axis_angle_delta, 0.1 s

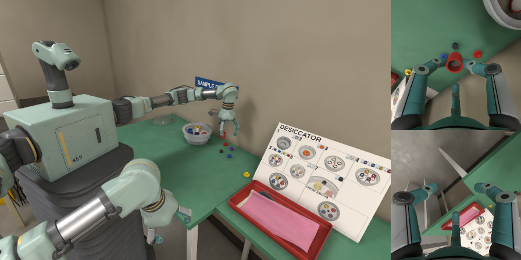R 489 -30 136, -1 39 -92, 0 92 39, 80, tips 0 -48 147, 41 24 147, -42 24 147. L 415 608 130, 0 0 -100, -82 58 0, 54, tips 0 23 147, 23 -15 150, -48 -28 147. Base. Camera 725 -332 616, -42 79 -44, 87 48 3

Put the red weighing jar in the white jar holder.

right position: 0.0 0.0 0.0; gripper: 8.0; thumb: 0.0 0.0 0.0; index: 0.0 0.0 0.0; middle: 0.0 0.0 0.0
left position: -3.5 1.8 -0.1; rotation: -0.44 0.88 -0.17 0.2; gripper: 4.0; thumb: 0.0 -0.2 -0.1; index: -0.2 0.3 -0.1; middle: 0.0 0.0 0.0
base: 0.0 0.0 0.0
